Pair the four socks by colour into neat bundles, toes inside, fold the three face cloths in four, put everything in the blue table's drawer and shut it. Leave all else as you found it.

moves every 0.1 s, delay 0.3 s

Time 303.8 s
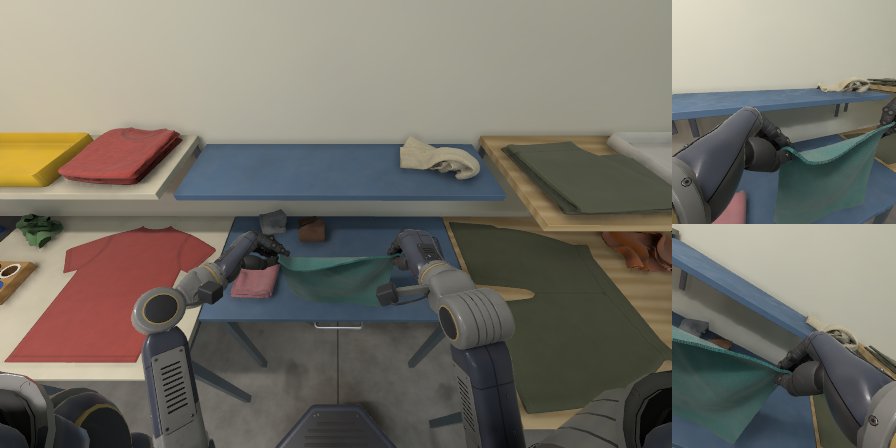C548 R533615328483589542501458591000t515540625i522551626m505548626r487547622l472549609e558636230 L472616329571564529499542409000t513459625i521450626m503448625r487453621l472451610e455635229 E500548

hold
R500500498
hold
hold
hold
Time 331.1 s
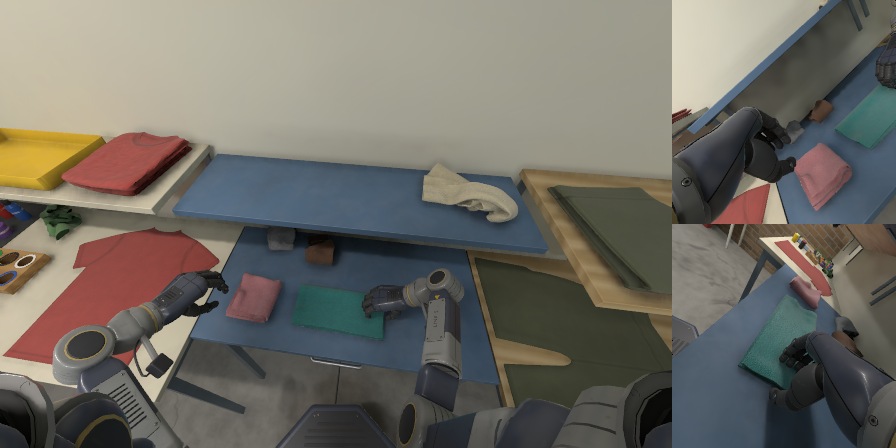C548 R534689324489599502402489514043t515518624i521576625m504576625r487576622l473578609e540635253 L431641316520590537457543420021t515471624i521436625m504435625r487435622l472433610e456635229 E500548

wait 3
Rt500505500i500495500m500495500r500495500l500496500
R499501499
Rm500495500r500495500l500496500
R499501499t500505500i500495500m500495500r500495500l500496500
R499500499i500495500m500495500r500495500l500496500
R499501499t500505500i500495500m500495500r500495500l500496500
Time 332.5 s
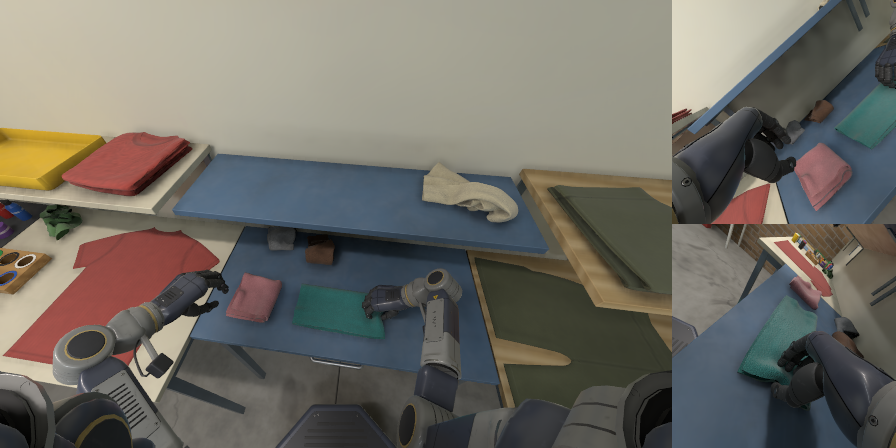C548 R533689324489599502402489514024t515527625i521567626m504566625r487565622l473568609e540635252 L431641317520590537457543420021t515471624i521436625m504435625r487435622l472433610e456635229 E500548

R500502499t500506500i500493500m500494500r500495500l500494500
R500502499t500506499i500493499m500494499r500495500l500494500
R500501499t500508499i500492499m500494499r500495500l500494500
Rt500508499i500492499m500494499r500495500l500494500
Rt500503499m500495500r500494500l500494500
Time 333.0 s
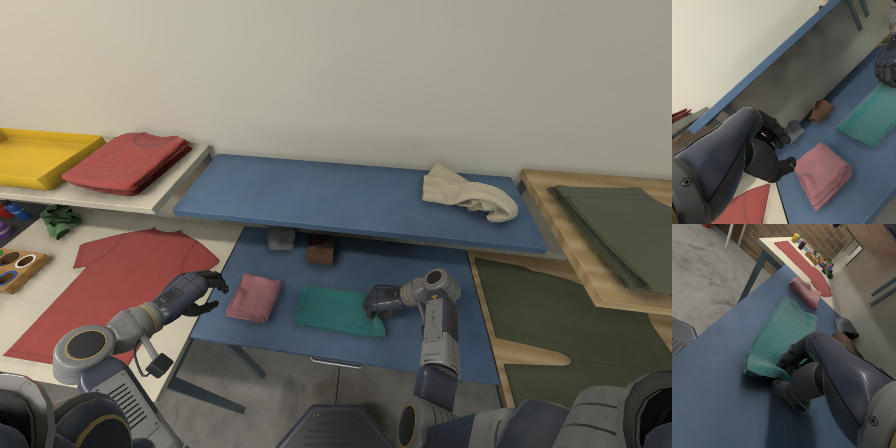C548 R532689324489599502402489514013t515531625i521559626m504559626r487557622l472560610e540635252 L431641317520590537457543420021t515471624i521436625m504435625r487435622l472433610e456635229 E500548

Ri500499499m500494500r500494500l500494500
Rm500494499
Rm500493499
Rt501512497i500494498m501497498
Rt502527490i499486495m501494496
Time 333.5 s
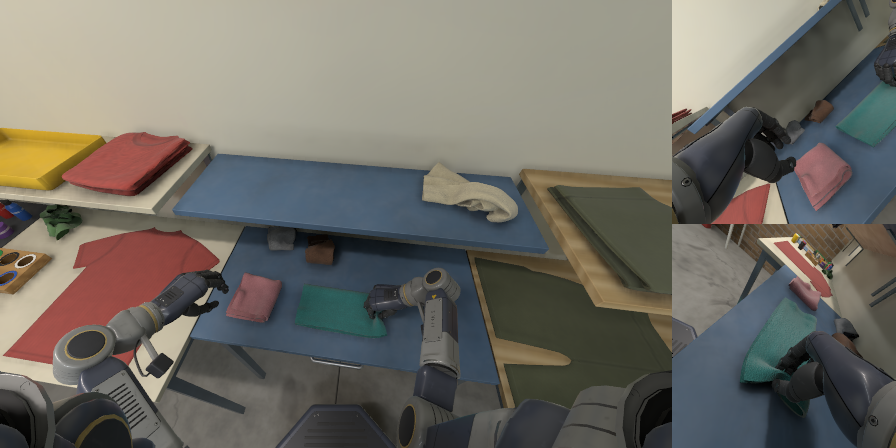C548 R531689324489599502402489514008t515531625i521555626m504553626r487549622l472551610e540635252 L431641317520590537457543420021t515471624i521436625m504435625r487435622l472433610e456635229 E500548

Rt504539482i498479491m501491494
Rt505539480i498478490m501489494
hold
Rt505538480m501488494
Ri497478490
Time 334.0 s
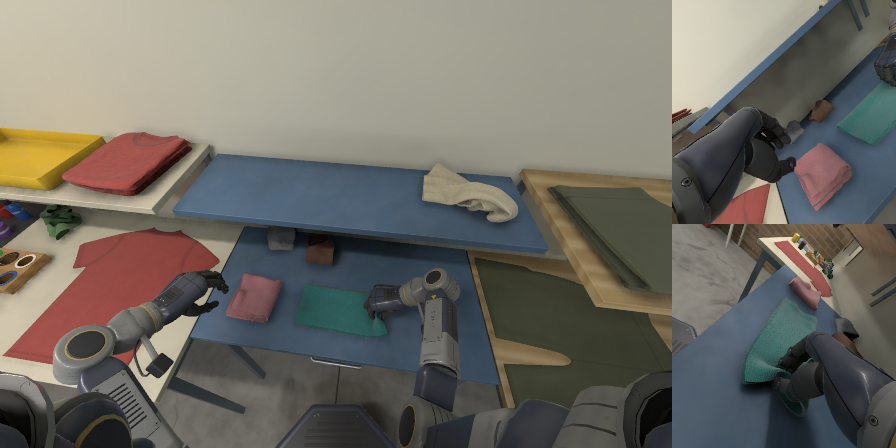C548 R531689324489599502402489514002t515536624i521554625m504553625r487547622l472549610e540635252 L431641317520590537457543420021t515471624i521436625m504435625r487435622l472433610e456635229 E500548

Rm500487494
Rt505538480
Rt505539479i497477489
Rm503488494
Rt505540479
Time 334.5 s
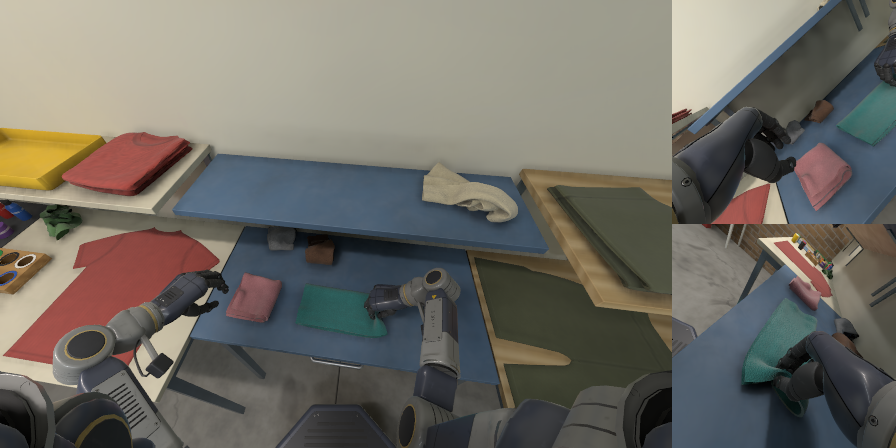C548 R531689324489599502402489514001t515537624i522553626m502552625r487547622l472549610e540635252 L431641317520590538457543420021t515471624i521436625m504435625r487435622l472433610e456635229 E500548

R500500499500501499500i497477489
R499498499
R497493499501501498500i497476489m504488494
R494488500502501497500
R490485500503502496500m502487493
R488484500503502496500
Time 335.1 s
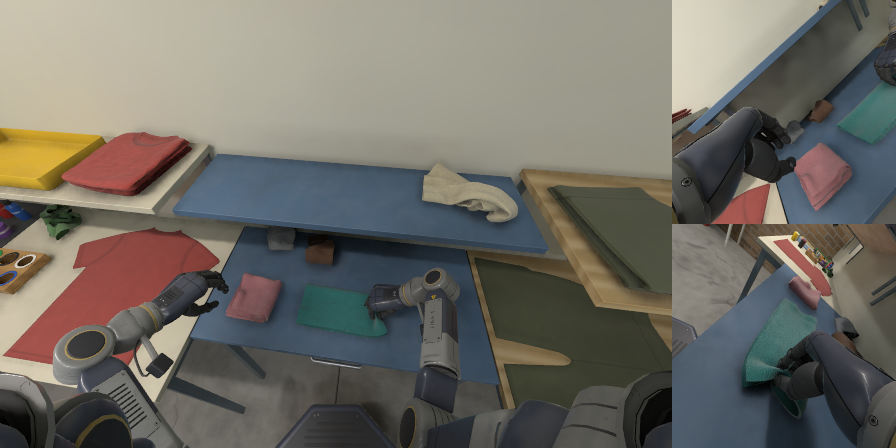C548 R531688324490600502402490515000t515537624i522553626m501551625r487547622l472549610e540635252 L431641317520590537457543420021t515471624i521436625m504435625r487435622l472433610e456635229 E500548

R486484500504501496500
R485486501504500495500
R483487501504500494500
R483488502505500494500
R482490502504500495500
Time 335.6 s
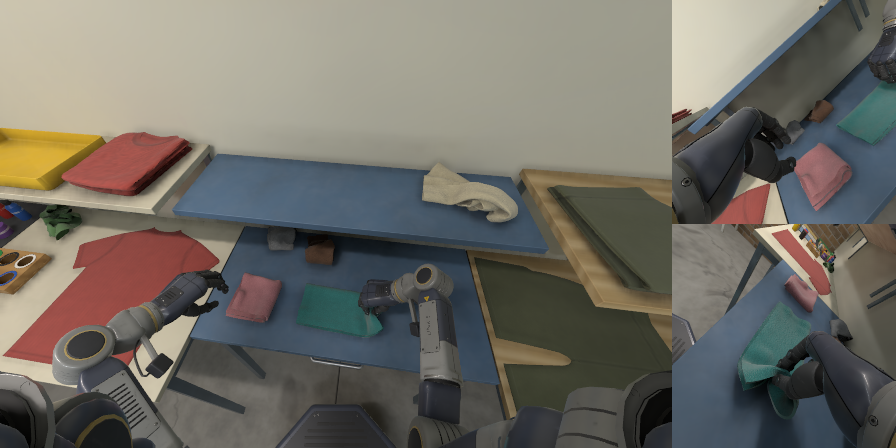C548 R526681325498600507402497517000t518538624i522553627m508552626r487547622l472549610e543636246 L431641317520590538457543420021t515471624i521436625m504435625r487435622l472433610e456635229 E500548

R482492502503500494500
R480494502502499493500
R480494502501499493500
R483495503501500495500e497499507
R487497502501500496500e509501509
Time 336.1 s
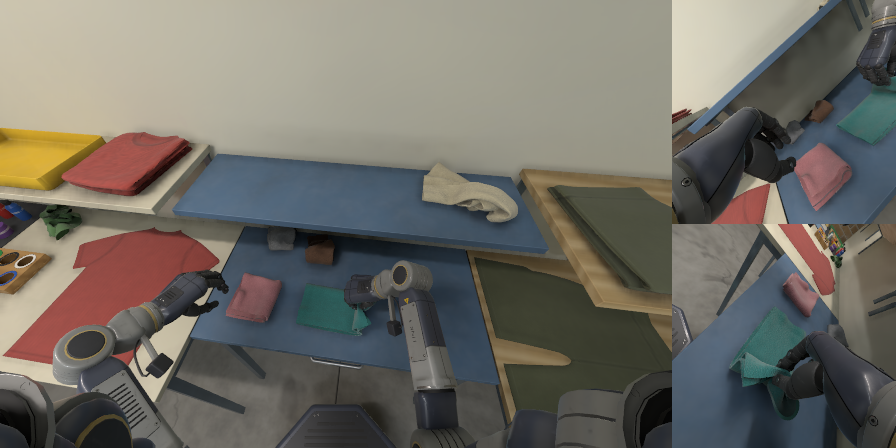C548 R517675327509599514402507517000t518537625i522553627m508552626r487547622l472549610e544636244 L431641317520590537457543420021t515471624i521436625m504435625r487435622l472433610e456635229 E500548

R490498501500500496500e514501511
R490499500500500496500e515500512
R488499500500500496500e515499514
R487500500500500496500e513499517
R487500501499499496500e510498519
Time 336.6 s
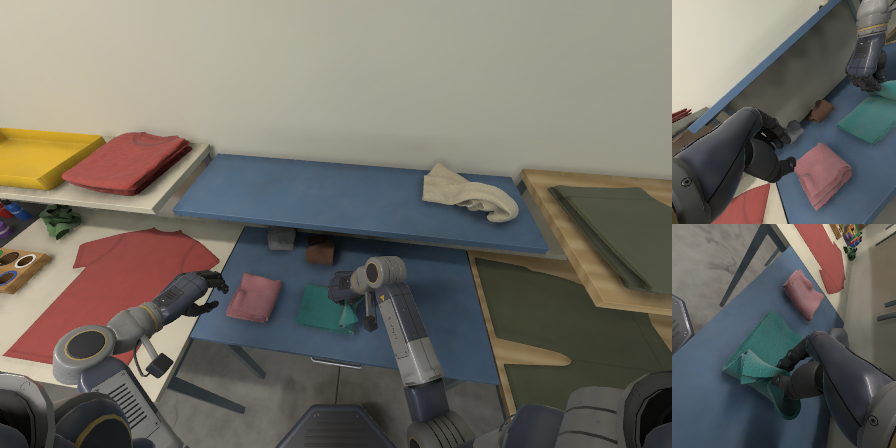C548 R509673328519597516403516517000t518537625i522553626m508552626r487547622l472549610e545636249 L431641316520590537457543420021t515471624i521436625m504435625r487435622l472433610e456635229 E500548

R484502501498499495500e507496523
R481504502498500494500e504494526
R480506502498501494500i497476488e500493526
R480507502498501494500e496492526
R481507503497500494500
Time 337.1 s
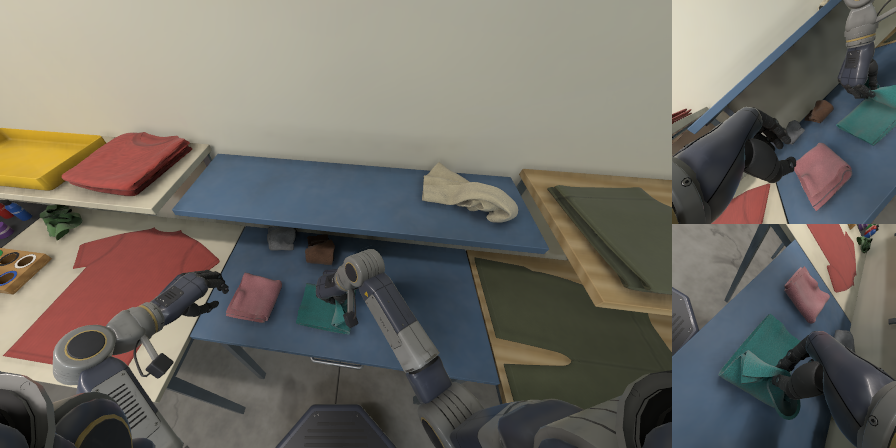C548 R501673329528595513405526516000t518537625i522553626m508552626r487547622l472549610e551635259 L431641316520590537457543420021t515471624i521436625m504435625r487435622l472433610e456635229 E500548

R481507503496500494500
R480509502496501495500e486487525
R481510502495502495500e487485527
R484511503494502494500e486483527
R486511503494502494500e484481525
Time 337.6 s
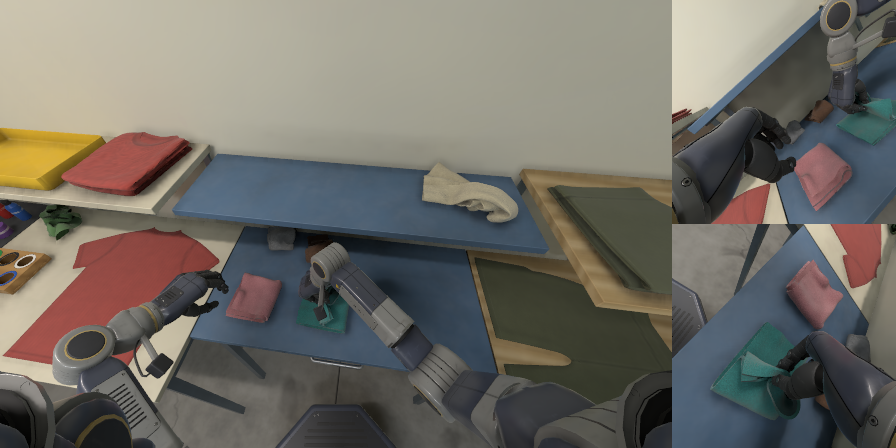C548 R491677331540591508409538515000t518537625i521553626m508551626r487547622l472549610e548630273 L431641316520590537457543420021t515471624i521436625m504435625r487435622l472433610e456635229 E500548

R488510502495503495500e484482521
R491509501495503496500e484484516
R495506500496502498500e488488511
R498503500498501499500e493492507
Re497496504
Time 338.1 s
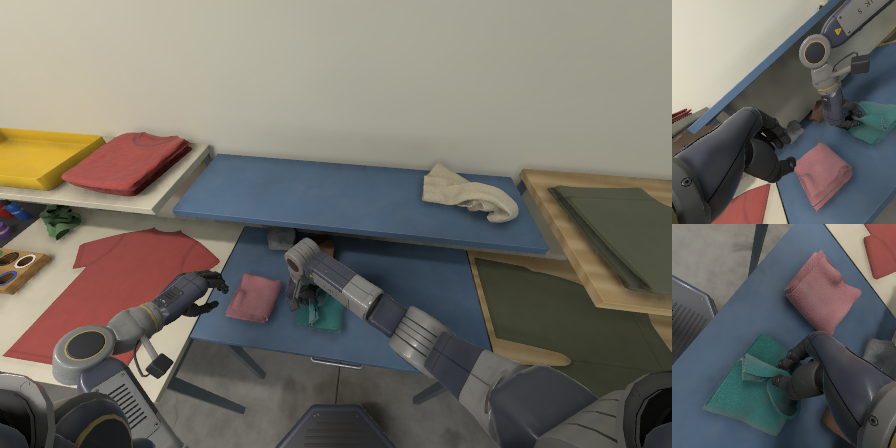C548 R482683332550586496415550515000t518537625i521553626m508551626r487547622l472549610e540621287 L431641316520590537457543420021t515471624i521436625m504435625r487435622l472433610e456635229 E500548

R501500499
hold
hold
hold
hold
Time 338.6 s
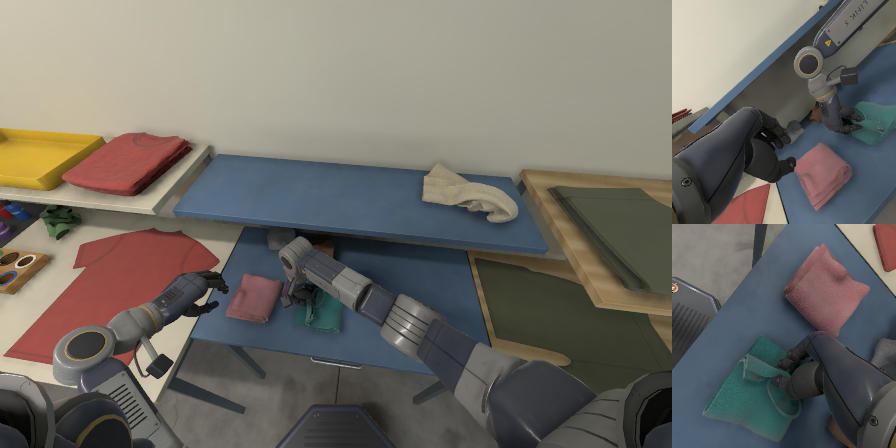C548 R480686333553585491417553514000t518537625i521553626m508551626r487547622l472549610e536617290 L431641316520590538457543420021t515471624i521436625m504435625r487435622l472433610e456635229 E500548

R501500500
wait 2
R501499499500500503500
R500499499501500505500t501530485i498484492m497492495r500505500l499504500
R500499499501500506500t499508496i500501498m496505499r500510500l498515501
R499498499501500507500t498490499i501513500m497516500r499520500l499522501
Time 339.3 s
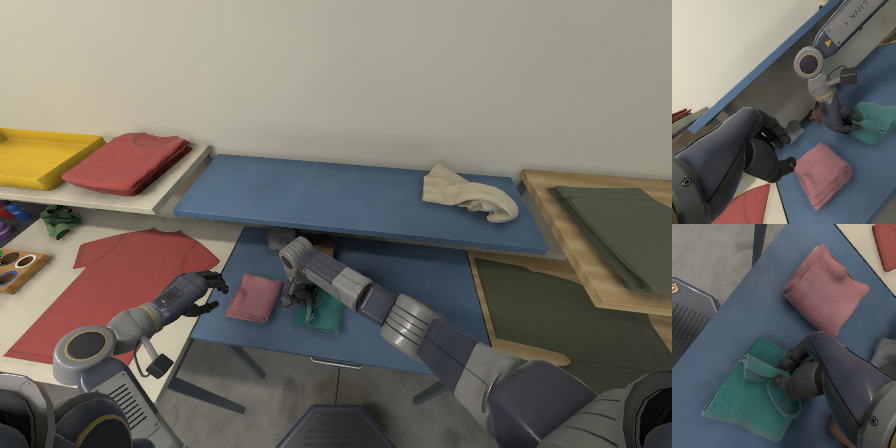C548 R480686333552585491416553514000t518537625i521553626m508551626r487547622l472549610e536617290 L431641316520590537457543420021t515471624i521436625m504435625r487435622l472433610e456635229 E500548

R498498499501500507500t499486500i502513499m499519502r500515500l501514500
R498499499501500506500t498484501i502515499m499515500r501509499l501506499
R498499500501500506500t499491501i501508500m499506500r501506500l502504499
R497498500501500507500t500498500i501503500m500501499l501504499
R497498500501500507500t500501500i500499500m500499500
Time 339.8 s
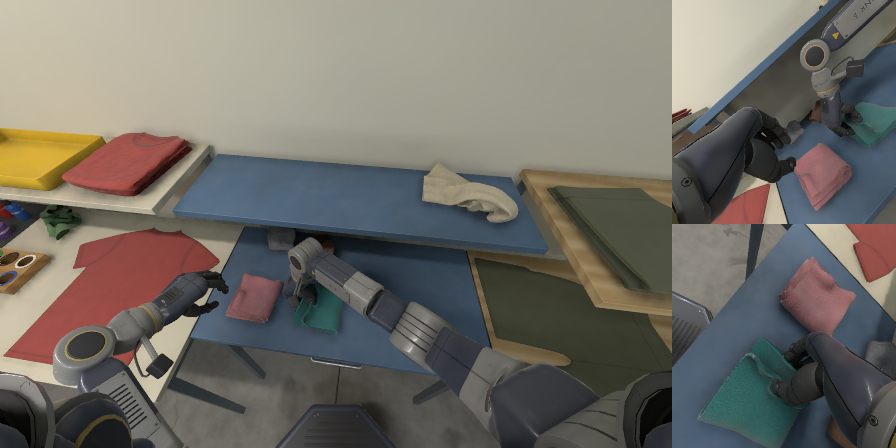C548 R479685333541591493410542515023t515528624i520565625m504567626r487565622l471568610e541620287 L431641316520590537457543420021t515471624i521436625m504435625r487435622l472433610e456635229 E500548

R497499500501500507500
R496499500501500507500t500501500i500499500
R495498500501500506500
R495499500501500506500
R494499500501500507500
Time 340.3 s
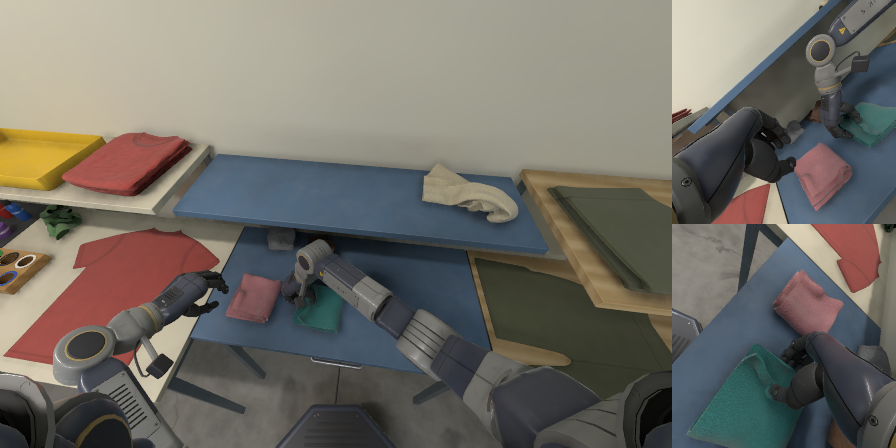C548 R476685334529595494406530516031t515524624i521570625m504570625r488570622l472572609e544623285 L431641316520590537457543420021t515471624i521436625m504435625r487435622l472433610e456635229 E500548

R493498500502500507500
R492498501502501506500
R491499501501500506500
R492500500501500506500
R495499500501500504500
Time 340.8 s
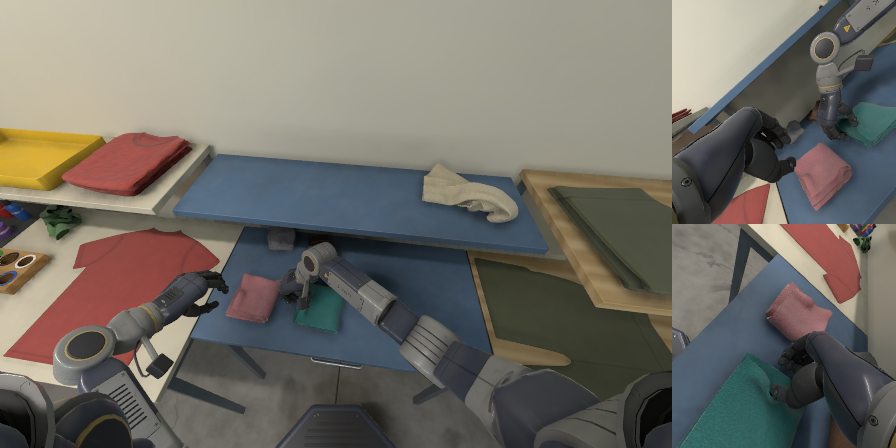C548 R472685334517598497403518516030t515524624i521569625m504570625r488570622l472572609e545625282 L431641316520590537457543420021t515471624i521436625m504435625r487435622l472433610e456635229 E500548

hold
hold
hold
R500497498501500501500
R500493498502500502500
R499487497505500503500
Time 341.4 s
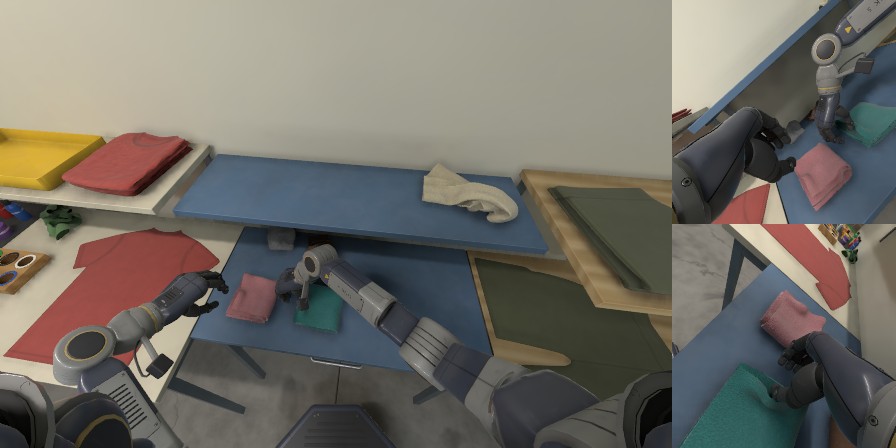C548 R469685335511599498402511516030t515524624i521569625m504570625r488570622l472572609e545625282 L431641316520590537457543420021t515471624i521436625m504435625r487435622l472433610e456635229 E500548

R499482496507499504500
R500482495507499506500
R501483495506500506500
R503486495504501506500
R505489495502501506500
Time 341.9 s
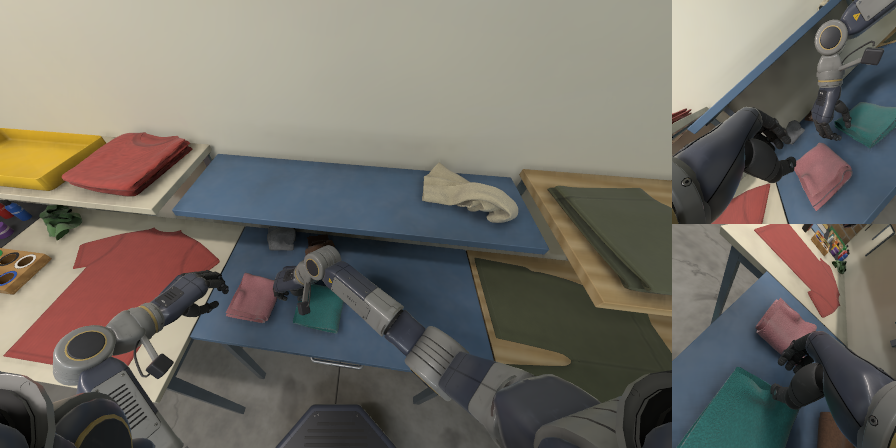C548 R468678334505600506401504516030t515524624i521569625m504570625r488570622l472572609e548627278 L431641316520590537457543420021t515471624i521436625m504435625r487435622l472433610e456635229 E500548

R508490494501501506500
R511490494501502506500
R514491493501503505500
R516492492501503505500
R519493491501504505500
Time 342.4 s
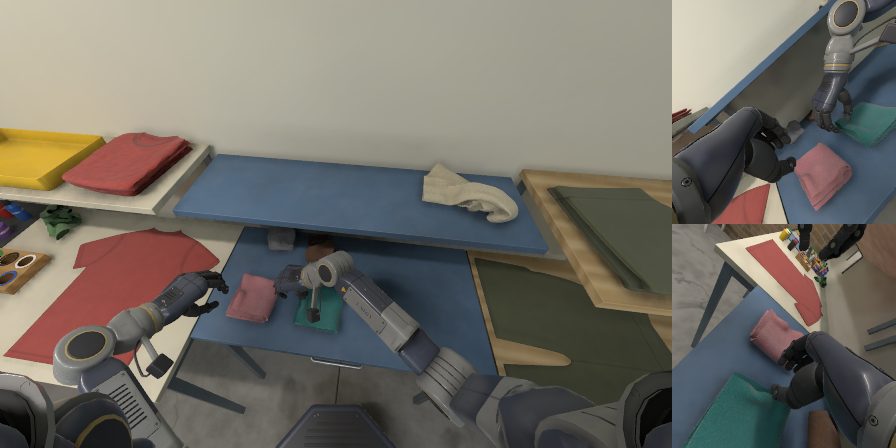C548 R470672332493599512402491518030t515524624i521569625m504570625r488570622l472572609e552632270 L431641316520590537457543420021t515471624i521436625m504435625r487435622l472433610e456635229 E500548

R522493491500505505500
R525494491501505504500
R527495490501505504500
R529496489501506503500
R531497489501506503500
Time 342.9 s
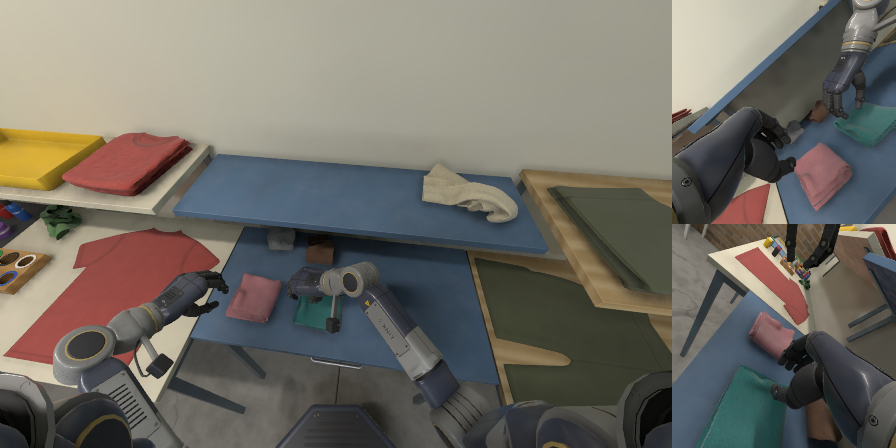C548 R480667328484598515405481526030t515524624i521569625m504570625r488570622l472572609e556636256 L431641316520590537457543420021t515471624i521436625m504435625r487435622l472433610e456635229 E500548

R530498490501506503500
R527499491500505502500
R520500493500504501500
R512500495500503500500
R506500498
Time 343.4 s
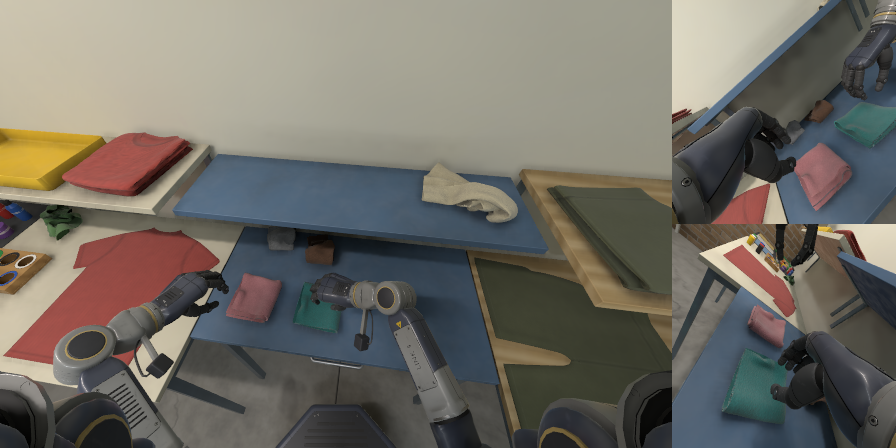C548 R496666323480596519410474535030t515524624i521569625m504570625r488570622l472572609e555637237 L431641317520590537457543420021t515471624i521436625m504435625r487435622l472433610e456635229 E500548

hold
hold
hold
R500499498
hold
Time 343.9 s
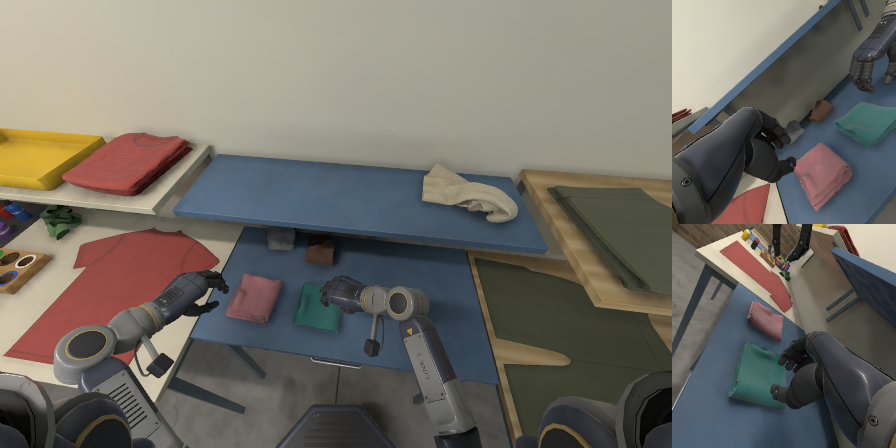C548 R500666322480596520411474539030t515524624i521569625m504569625r488570622l472572609e554636231 L431641317520590537457543420021t515471624i521436625m504435625r487435622l472433610e456635229 E500548

hold
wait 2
Re504501502
hold
R501499499t500495500i500505500m500505500r500505500l500505500 L501498499t500506500i500494500m500494500r500494500l500493500
R504499499500501501500 L503495498501501500500t500507500i500493500m500493500r500493500l500492500
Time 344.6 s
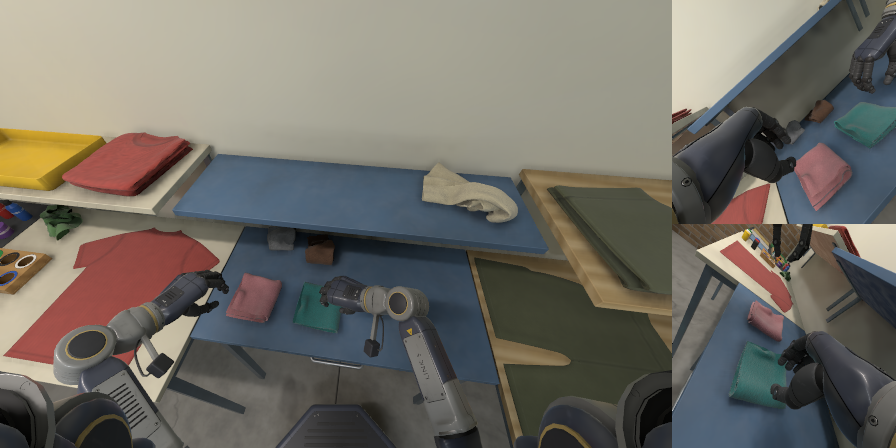C548 R500666321481596519411474539030t515524624i521569625m504569625r488570622l472572609e554636231 L431641317520591537457543420021t515471624i521436625m504435625r487435622l472433610e456635229 E500548

R507498496500501501500e503499494 L506490497502502499500
R513497494501502501500 L511482496504504498500i500497500
R517496492501503502500 L516474496505506497500
R522495491500505503500 L520469495505507496500
R524495490500505503500 L522467495506508496500
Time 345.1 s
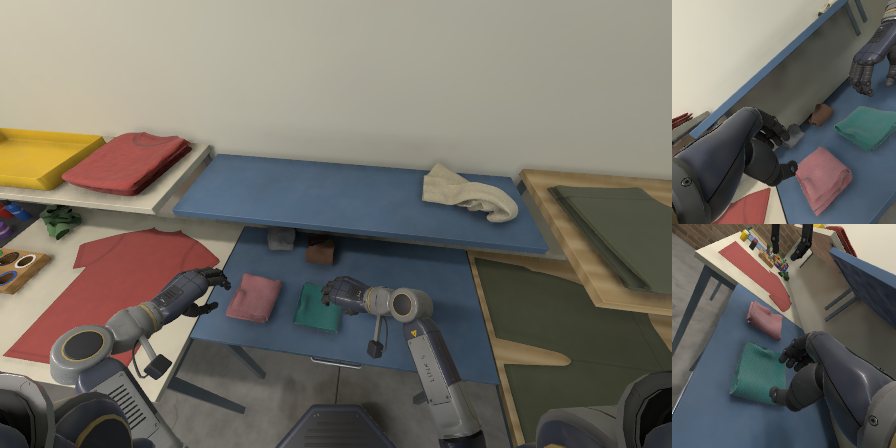C548 R502665320480596520412473539039t515520624i521574625m504574625r488575622l472577609e555636230 L433638316522589539456545422034t515478624i521429625m504429625r487428622l472426610e456635229 E500548

R524494489501505503500 L524467495505508496500
R523494490501505503500 L525468496504509496500
R523494490500505502500 L525469496504509497500
R523494490500505502500 L525470496503509498500
R524494490500506503500 L526469497502509498500
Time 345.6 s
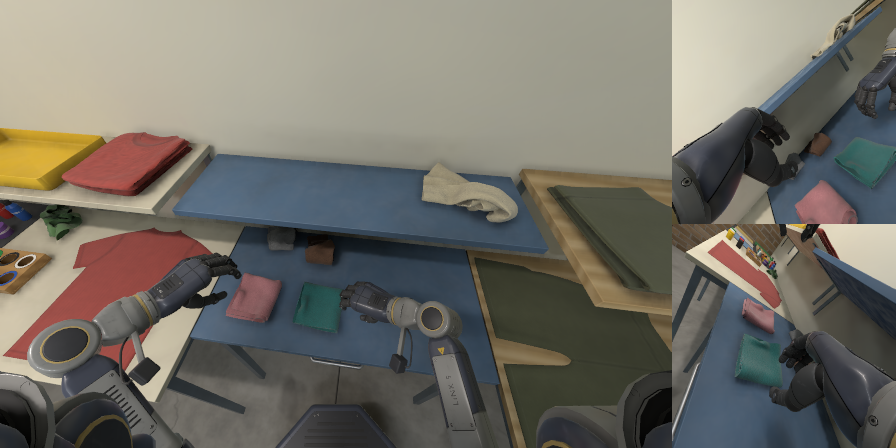C548 R514662316476594523418468547040t515519624i521574625m504574625r488575622l472577609e554634220 L445620314534584543449555434035t515478624i521428625m504429625r487428622l472425610e455636232 E500548

R524494490500506503500 L528468498501509498500
R524494491500506503500 L529467501501509498500
R524493491499506503500 L530467504501510499500
R523493490499506503500 L531468507501510499500
R523493491500506503500 L531469509501510499500
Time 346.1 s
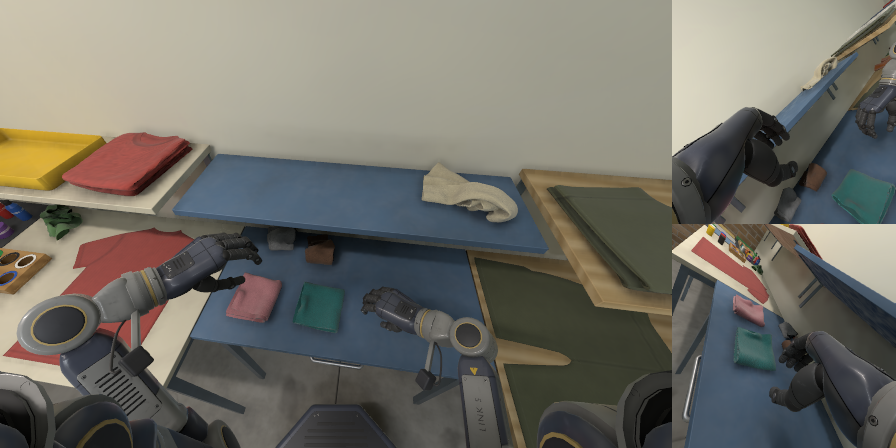C548 R527659311474593526425463555040t515519624i521574625m504574625r488575622l472577609e550630212 L460603313544580540440559446035t515478624i521428625m504429625r487428622l472425610e451637244 E500548

R522493491500506503500 L532473509501510499500
R521493491500506503500 L533478510500509499500
R521493492501506502500 L532485510500508499500
R520493492501507502500 L532491511501508499500
R518493492501507502500 L533496513501507499500
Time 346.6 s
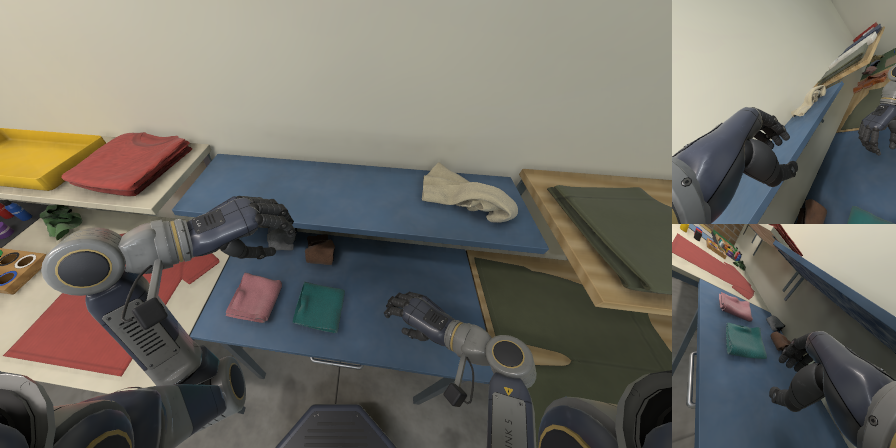C548 R540655306472591529435459564040t515519624i521574625m504574625r488575622l472577609e546628207 L478587318552579532432561459035t515478624i521428625m504428625r487428622l472425610e447633267 E500548

R517493493501507501500 L533499516501507499500
R517493493501507500500 L533500519501506500500
R516493494501507500500 L533500522500506500500
R515493494501507501500 L534500524500506500500
R515493494501507501500 L534501525501505500500
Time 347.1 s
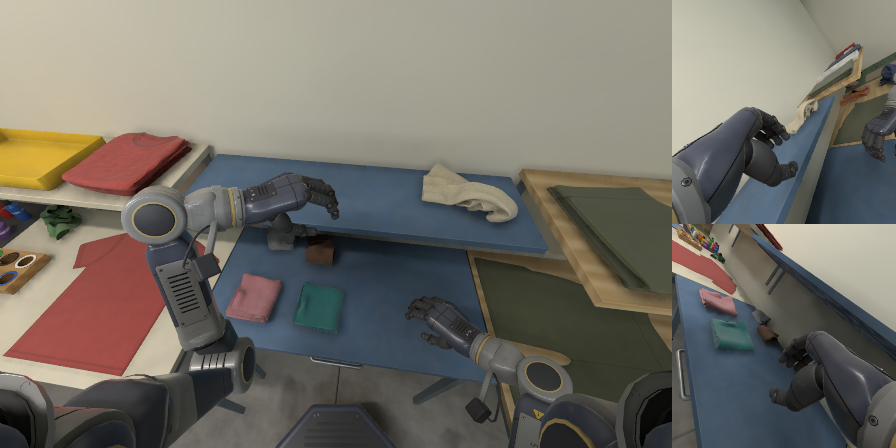C548 R551651303473590535445456571040t515519624i521574625m504574625r488575622l472577609e542626205 L496583326557579523427561470035t515478624i521428625m504428625r487428622l472425610e451629277 E500548

R514493494501507501500 L534501526501505500500
R512494495501506500500 L533501526500505500500
R511494496501505500500 L532501526500504500500
R510495496501505501500 L531502526501503500500
R508496497501505501500 L530504525501503500500
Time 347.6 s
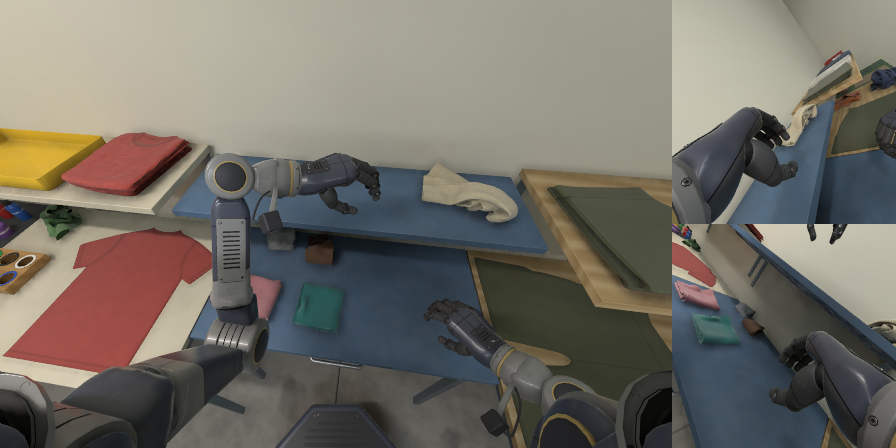C548 R559647300477589540456454577040t515519624i521574625m504574625r488575622l472577609e538624203 L516584339558580516423560478035t515478624i521428625m504428625r487428622l472425610e456623285 E500548

R507496498501504500500 L529506524501503500500
R507496498501503500500 L528510524501502500500
R506496497501503501500 L528514525501502500500
R505496498501503501500 L527517525
R504497498501503500500 L526518524500501500500
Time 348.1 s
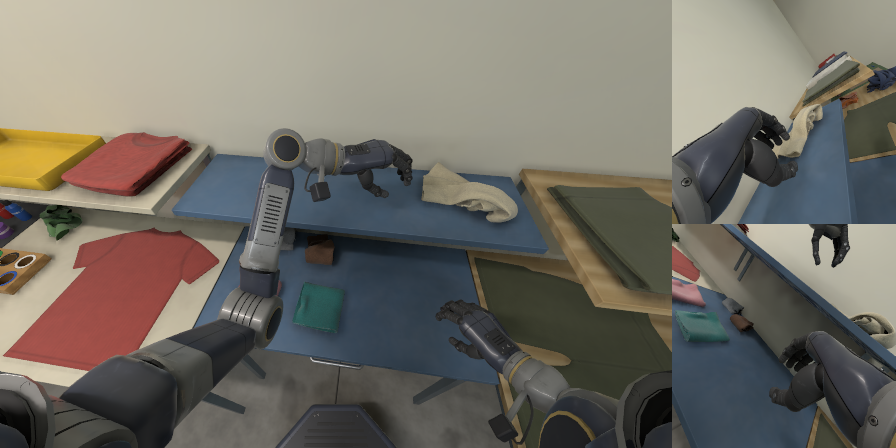C548 R564645299480588543463452580040t515519624i521574625m504574625r488575622l472577609e535623203 L533586353558581512421559483035t515478624i521428625m504428625r487428622l472425610e463615294 E500548

R504498498501502500500 L522518521500501500500
R502498498501501500500e503498496 L518516517
R500498499501501500500e505497493 L511511512501500499500
R500499499e504498494 L506506506
Re503499497 L502502502
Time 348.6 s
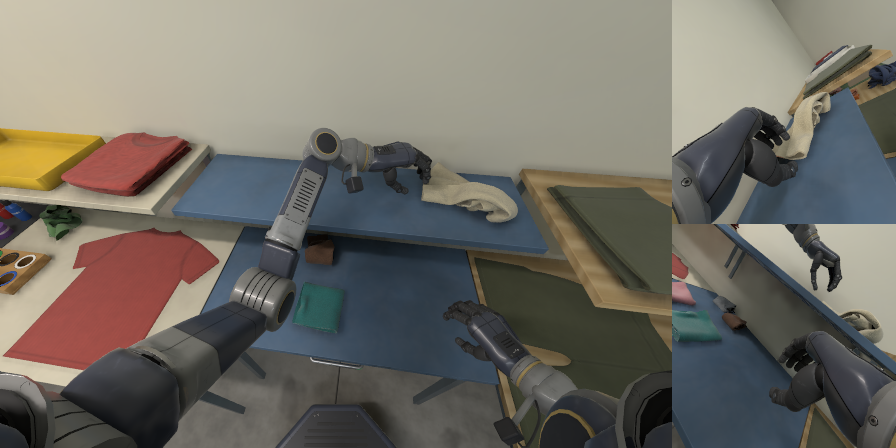C548 R567643298481587546467450580040t515519624i521574625m504574625r488575622l472577609e534623203 L548596366558581509420558486035t515478624i521428625m504428625r487428622l472425610e469607299 E500548

hold
hold
hold
hold
R498499499 L498499499
L497499498
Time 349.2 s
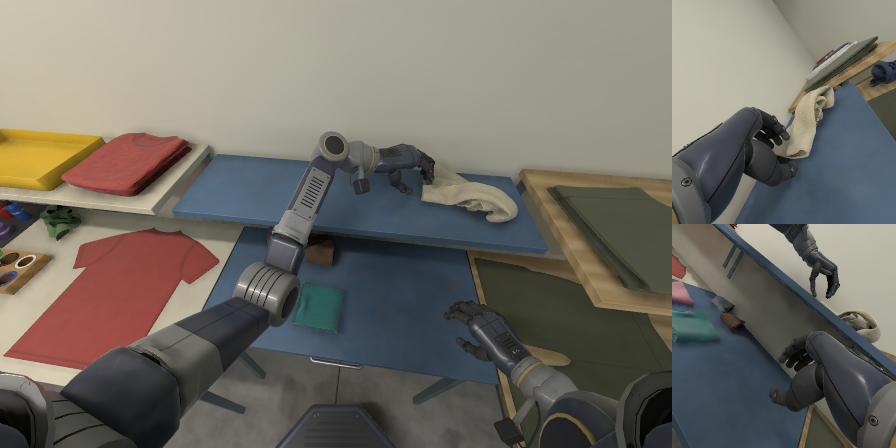C548 R567643298481587546468450580040t515519624i521574625m504574625r488575622l472577609e536622201 L551598369558581510420559486035t515478624i521428625m504428625r487428622l472425610e471604300 E500548

R498499499
hold
hold
L500500499
L501501499
L504502499
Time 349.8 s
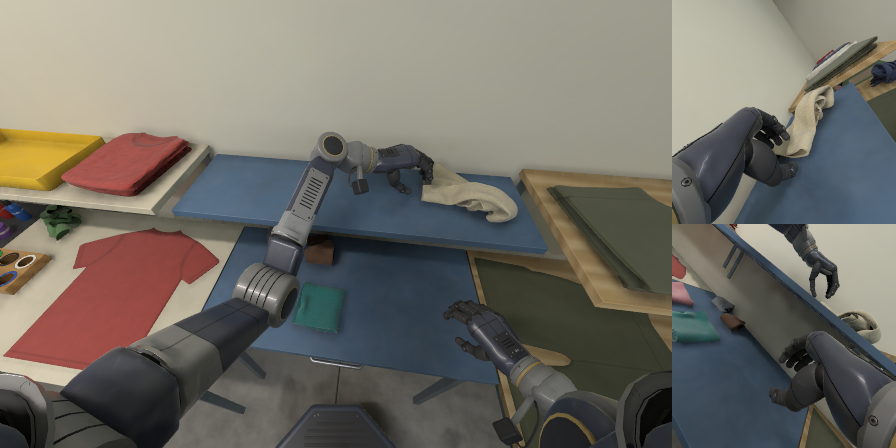C548 R567643299481587547468450580040t515519624i521574625m504574625r488575622l472577609e536622201 L550598369558581510420559486035t515478624i521428625m504428625r487428622l472425610e470605300 E500548

L505503499500501501500
L506503499
L507503499
L508502499
L509501499
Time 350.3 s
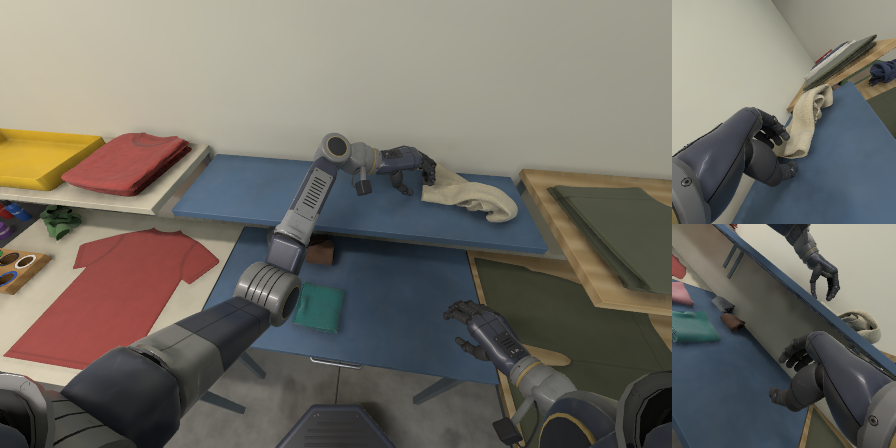C548 R567643299481587546468450580040t515519624i521574625m504574625r488575622l472577609e536622201 L552600369558581509420558487035t515478624i521428625m504428625r487428622l472425610e471604300 E500548

L509499498
L508499498
L508500498
L509500498
L508499498
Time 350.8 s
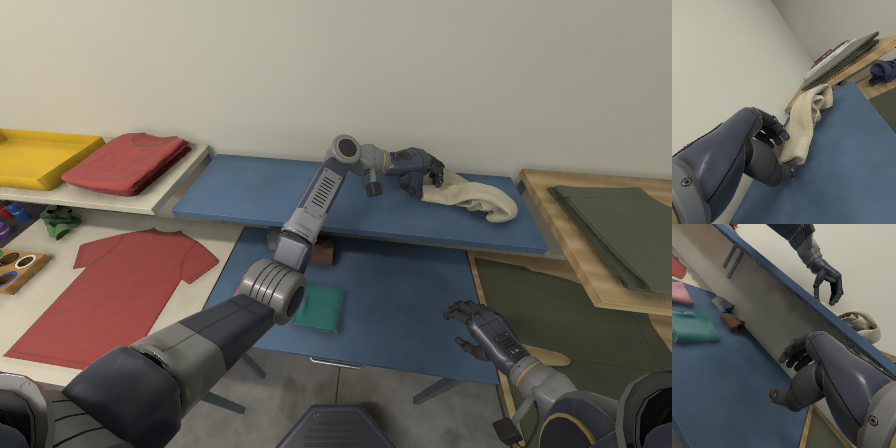C548 R567643298481587546468450580040t515519624i521574625m504574625r488575622l472577609e536622201 L557601369557581509420558487035t515478624i521428625m504428625r487428622l472425610e474602300 E500548

L507498498
L504499498
L502500498
hold
hold
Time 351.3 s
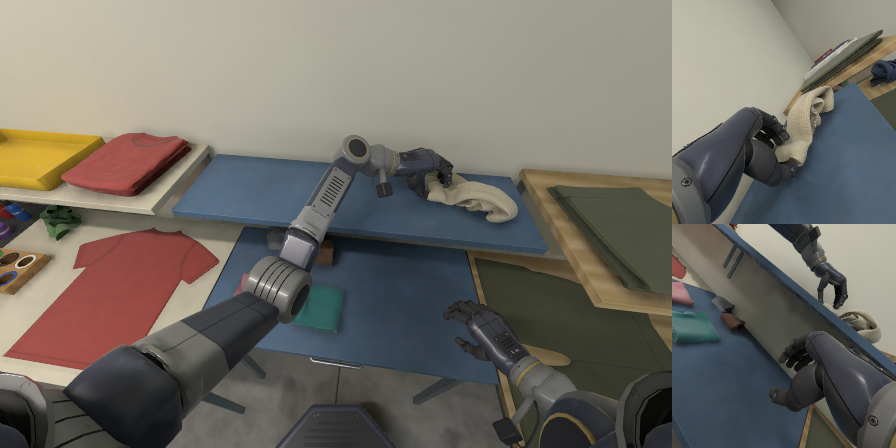C548 R567643298481587546468450580040t515519624i521574625m504574625r488575622l472577609e535622201 L562601369557581509420558487035t515478624i521428625m504428625r487428622l472425610e476600300 E500548

hold
L498499499500500499500
L497499499500501498500
L495499500501502496500
L494498500501502495500
L494499501501503494500
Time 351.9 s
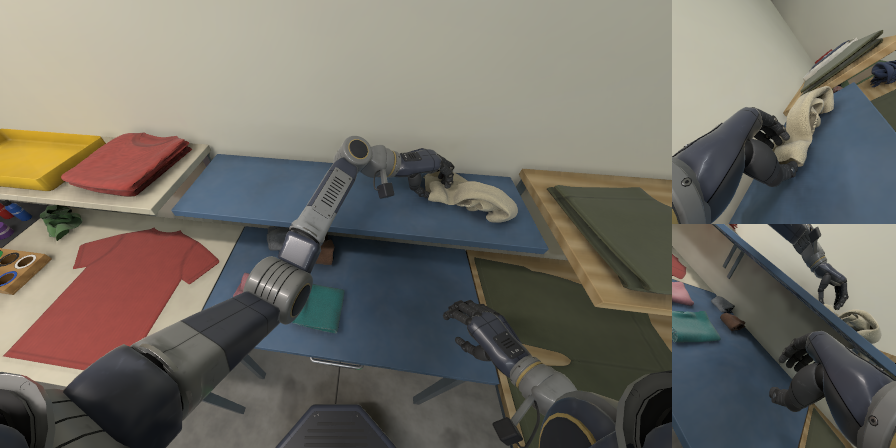C548 R567643299481587546468450580040t515519624i521574625m504574625r488575622l472577609e536622201 L563601368558581509420559487035t515478624i521428625m504428625r487428622l472425610e476600300 E500548

L495499502501504493500
L496499503501504492500
L498498503501503491500
L500499502500502493500
L502499501500502495500
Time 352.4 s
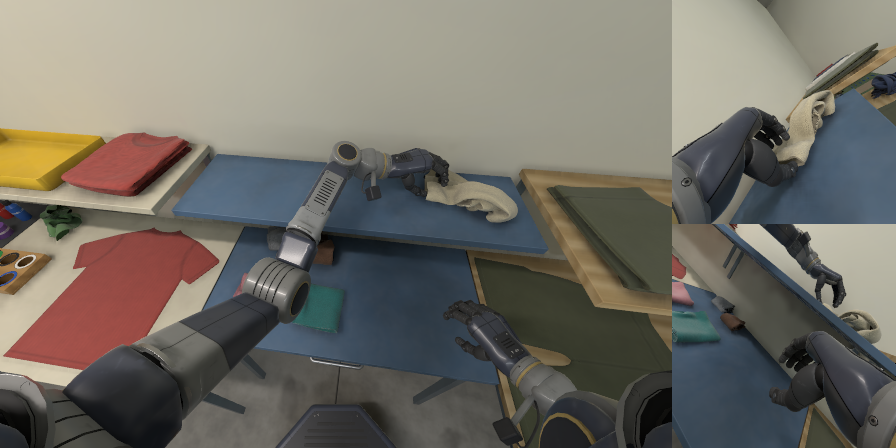C548 R567643299481587546468450580040t515519624i521574625m504574625r488575622l472577609e536622201 L561601370567574507427568493035t515478624i521428625m504428625r487428622l472425610e476601300 E500548

L504499500
L506499499
L507499498
L507499497
L505499497
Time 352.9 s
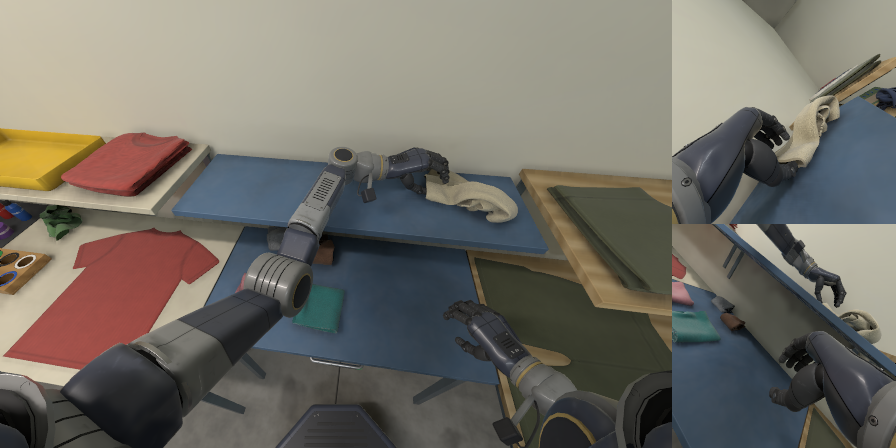C548 R567643298481587547468450580040t515519624i521574625m504574625r488575622l472577609e536622200 L562600371574567505433574495035t515478624i521428625m504428625r487428622l472425610e477598301 E500548

L503499498
L501499499
hold
hold
L499499498
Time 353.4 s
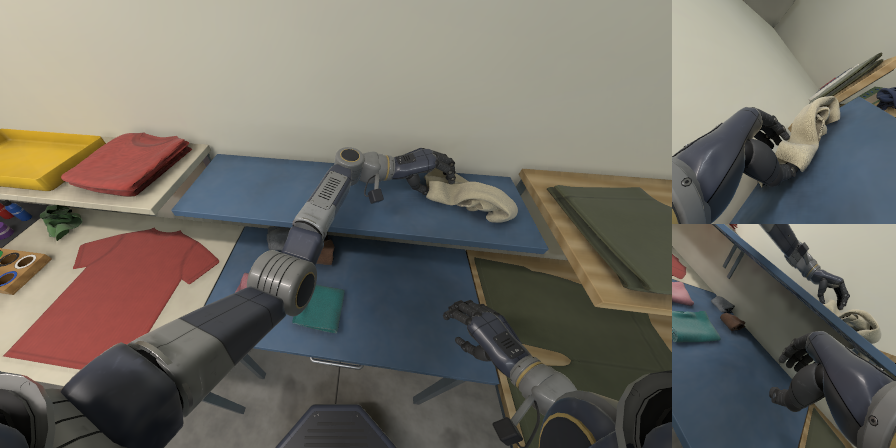C548 R567643298481587546468450580040t515519624i521574625m504574625r488575622l472577609e535622201 L566600371574567505433574495035t515478624i521428625m504428625r487428622l472425610e478597301 E500548

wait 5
L499497499
L499494499
L499493499
L499493499
L499493498
L499494498
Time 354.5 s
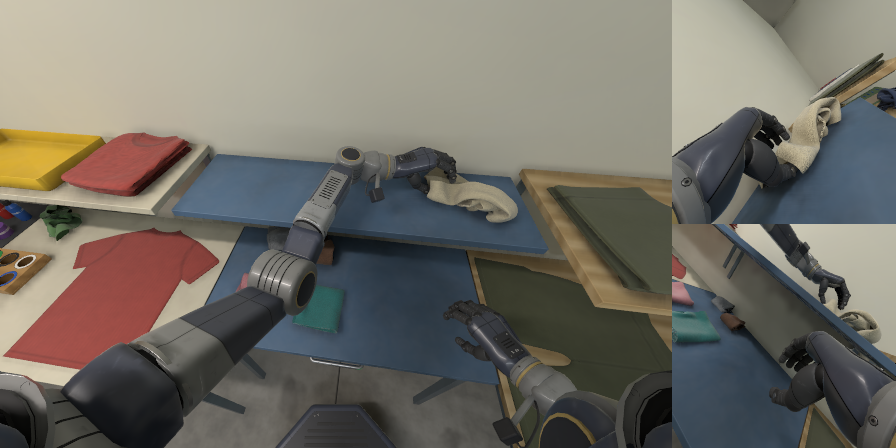C548 R567643298481587546468450580040t515519624i521574625m504574625r488575622l472577609e535622201 L566599371574567505433574495035t515478624i521428625m504428625r487428622l472425610e479596301 E500548

L499496498500501500500
hold
hold
hold
L498500499t500495500i500505500m500505500r500506500l500504500
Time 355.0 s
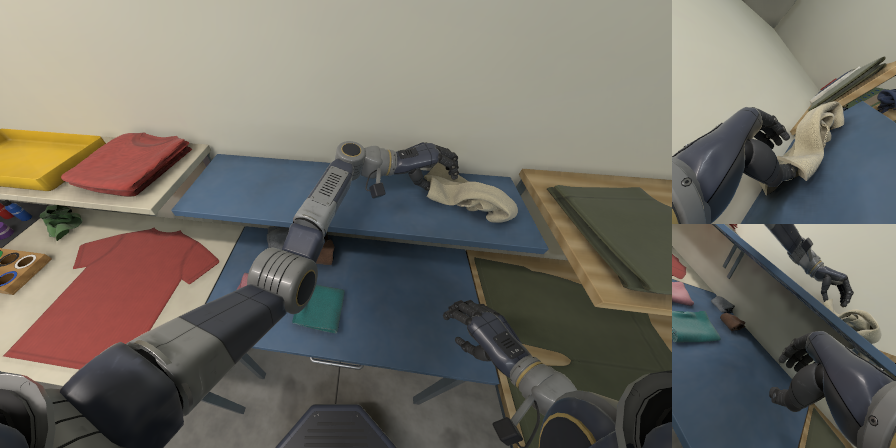C548 R567643298481587546468450580040t515519624i521574625m504574625r488575622l472577609e535622201 L566597370574567505433574495035t515478624i521428625m504428625r487428622l472425610e479595302 E500548

L497501498
L497501498i500505500m500505500r500506500l500505500
L497501498t500496500i500505500m500505500r500506500l500505500
L497501498i500505500m500505500r500506500l500506500
L497501498t500497500i500505500m500505500r500506500l500506500
L497501498t500497500i500505500m500505500r500506500l501506500
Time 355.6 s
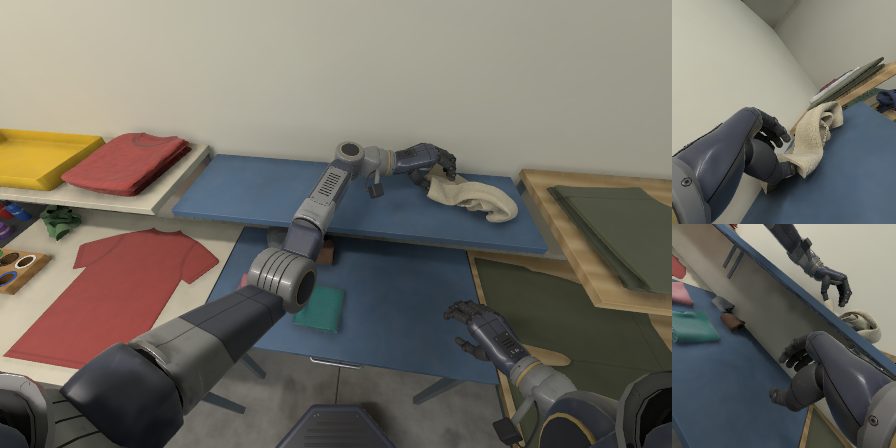C548 R567643298481587546468450580040t515519624i521574625m504574625r488575622l472577609e535622201 L565597370574567504433574496026t515474624i521433625m504433625r487434622l472429610e479596302 E500548

L497501498t500496500i500505500m500505500r500506500l501506500
L497501498t500496500i500506500m500505500r500506500l500506500
L497501498t500496500i500506500m500505500r500506499l500506500
L497501498t500496500i500506500m500506500r500506499l500506500
L497500499t500496500i500506500m500506500r500506500l500506500
